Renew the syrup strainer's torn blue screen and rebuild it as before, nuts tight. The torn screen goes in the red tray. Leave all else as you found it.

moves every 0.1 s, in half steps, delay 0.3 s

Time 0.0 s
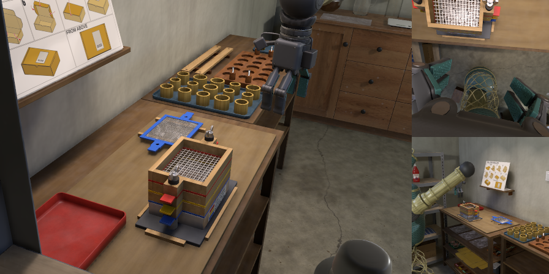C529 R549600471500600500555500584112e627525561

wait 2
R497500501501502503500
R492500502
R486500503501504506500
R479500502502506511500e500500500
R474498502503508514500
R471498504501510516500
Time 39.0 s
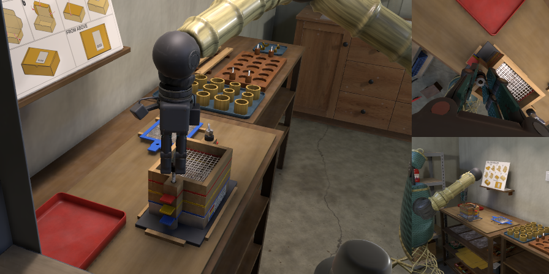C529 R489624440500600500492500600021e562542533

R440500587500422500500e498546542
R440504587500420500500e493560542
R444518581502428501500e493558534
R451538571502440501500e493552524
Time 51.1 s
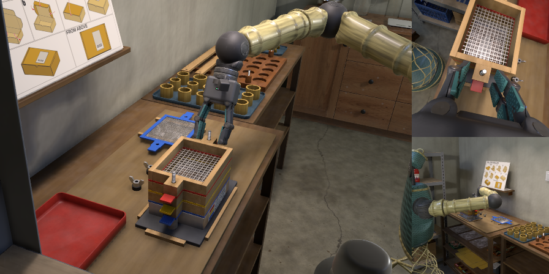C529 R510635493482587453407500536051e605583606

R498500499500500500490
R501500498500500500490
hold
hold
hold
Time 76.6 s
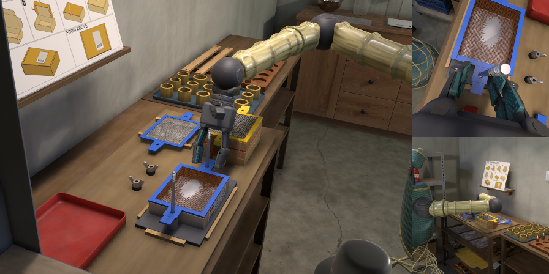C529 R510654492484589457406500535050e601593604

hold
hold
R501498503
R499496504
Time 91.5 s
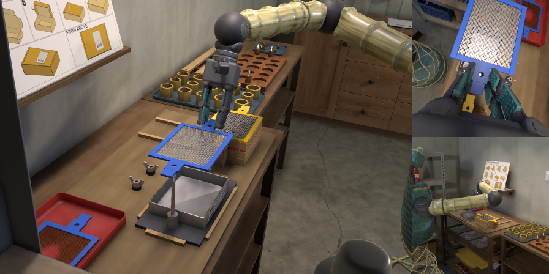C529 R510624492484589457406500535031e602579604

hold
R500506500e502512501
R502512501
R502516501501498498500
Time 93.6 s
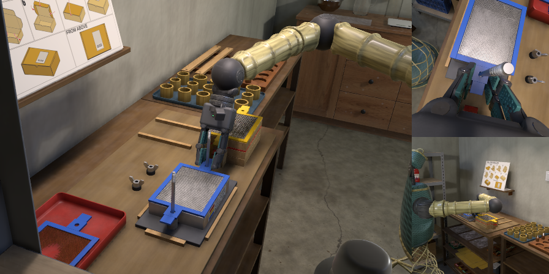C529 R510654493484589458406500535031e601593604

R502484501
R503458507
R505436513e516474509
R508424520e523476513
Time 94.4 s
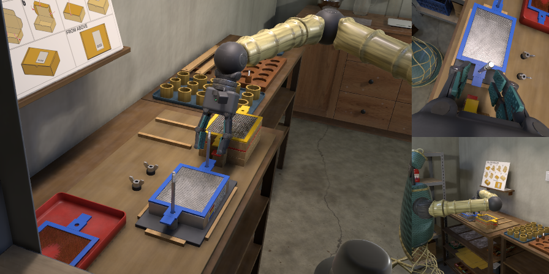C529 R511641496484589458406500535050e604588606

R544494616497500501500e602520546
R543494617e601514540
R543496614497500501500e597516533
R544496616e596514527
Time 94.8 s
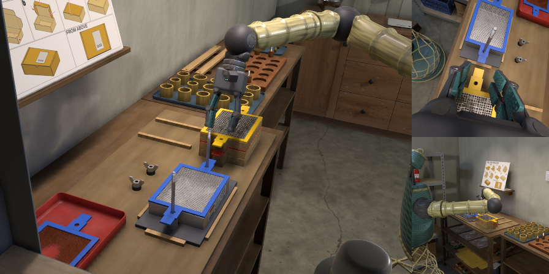C529 R518636515483588456407500536050e622588615

R543498614498498499500e592510522
R540498610498498499500e584508516
R535504597498500499500e574510512
R530514579e558512508
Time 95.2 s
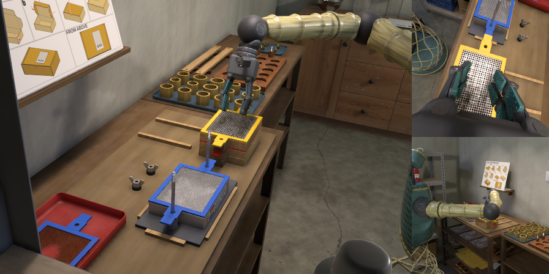C529 R528634541482587454407500536050e645591623

R521522558
R511522537
R506516519
hold
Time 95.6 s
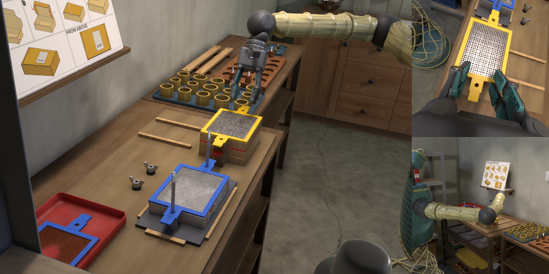C529 R537636563483586453406500535050e661594626

hold
hold
hold
R499514497
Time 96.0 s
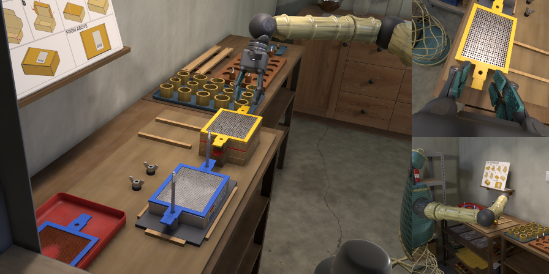C529 R539639569483587453406501535050e665595626

R498530496
R498538496500498500500
R498538496
R498530496
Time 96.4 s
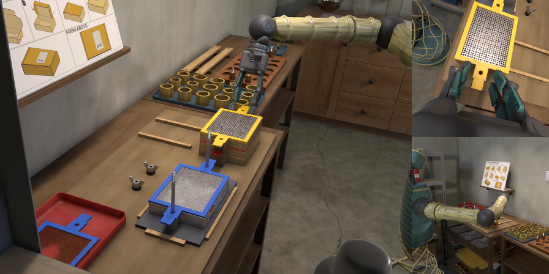C529 R538641568483587453406501535050e664595626

R499522497
hold
R498502499
hold
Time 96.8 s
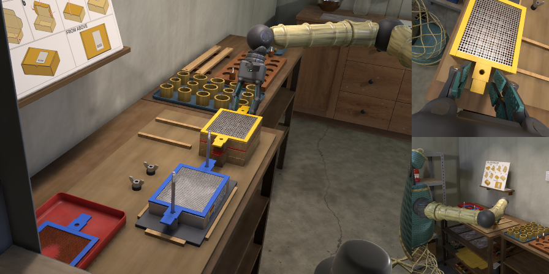C529 R538649568483587453406501534050e664597626

hold
R501500498500500500460
R501500498500500500460
R501498498500500500460
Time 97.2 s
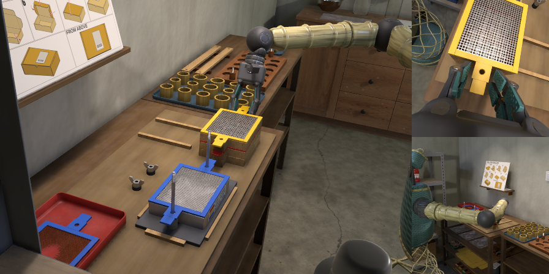C529 R538650568483587453406501534050e663597626

R499498497502500501466
hold
R500500500
R500500500500500500500
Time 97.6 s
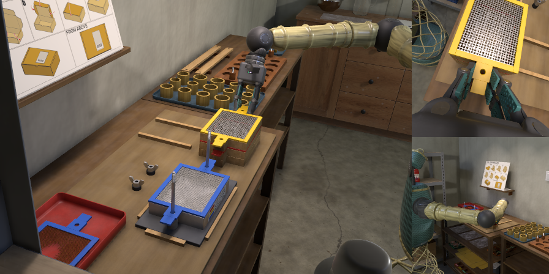C529 R538650568483587453406500534032e664597626

hold
hold
R498464499e500496500
R498426499499498502500e500490500
R501394496497498501500
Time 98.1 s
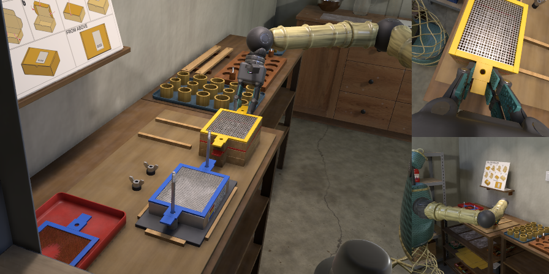C529 R538650568483587453406500534032e664597626

R498382489
R488398465497502501500
R478430436e454480493
R467464407e436488490
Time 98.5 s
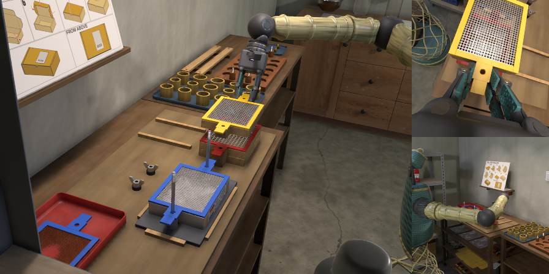C529 R538636568483587453406500533032e663594626

R457486386e418488485
R454496373497500501500
R455498372
R456496373e408482471
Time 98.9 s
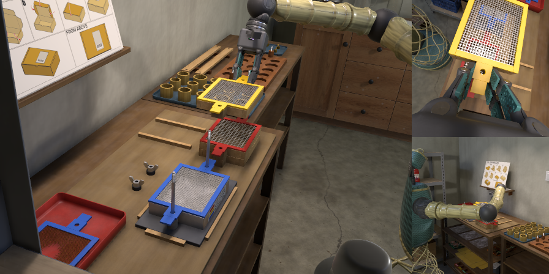C529 R533620555483586453406500534032e654588625

R455496374e406486467
R455498374497500501500e401490461
R456498380e406486457
R464504397e420486457
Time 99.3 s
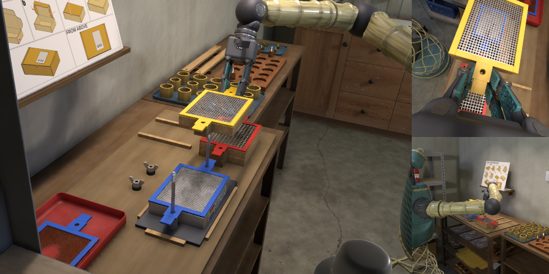C529 R523619528483586453406501535032e633584619

R472506417e439492465
R480510445e458500476
R487510467e474502485
R494508484499502502500e491508496
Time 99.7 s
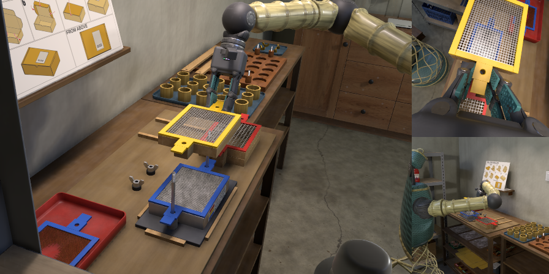C529 R513620502484586453406501535032e612580610

Re501508503
hold
R499498502497500501500
hold
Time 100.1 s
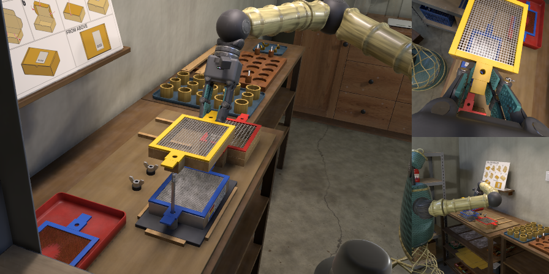C529 R510622494483586453406501535032e605580605

R500498500
hold
R501500498
R500506500
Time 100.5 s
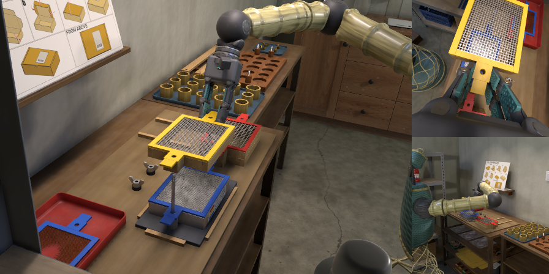C529 R510622494483586452407501536032e605580606

R502512501499498502500
R502514501
R500520500
R499528497
R501542498500500500500
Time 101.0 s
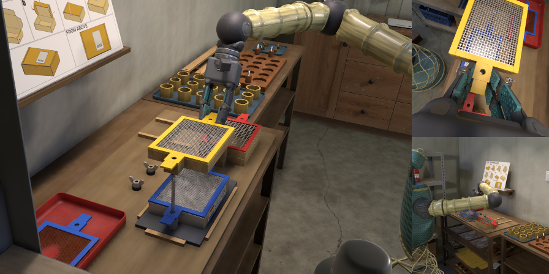C529 R510623494483586452406501535032e606581606

R501558498e496526499
R501570498e498538503
R500574500e499540504
R500568500e497532501
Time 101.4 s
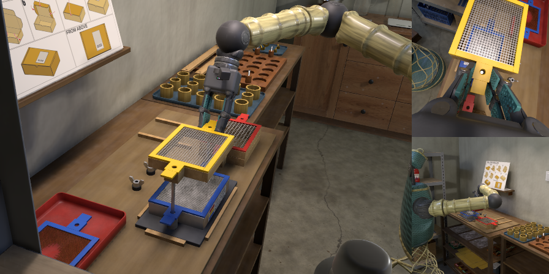C529 R510630494483586452406500535032e605583606

R501552498e497524498
R501530498e498514499
Re500506500
hold
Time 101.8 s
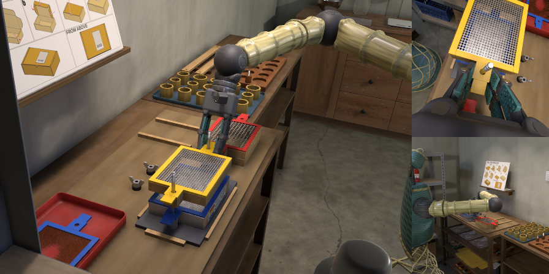C529 R510646494483586452406501535032e605590606

hold
R500500500
R500500500500500500518
hold
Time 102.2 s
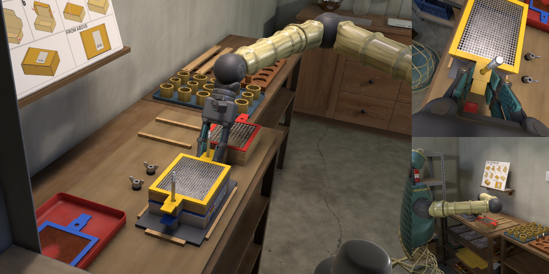C529 R510650494483586453406501535032e604592606

hold
hold
R502490504
R507468515e514488507
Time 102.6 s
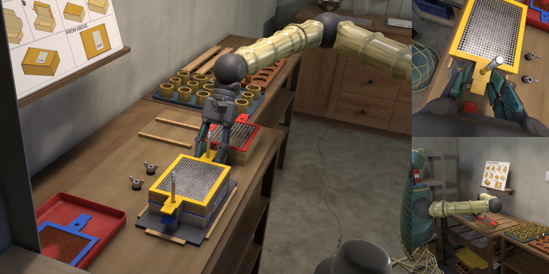C529 R510650494483587453406501535051e604592606

R513454533e532488520
R523462562502500501500e553490529
R530478586e573496538
R538490607e594512547
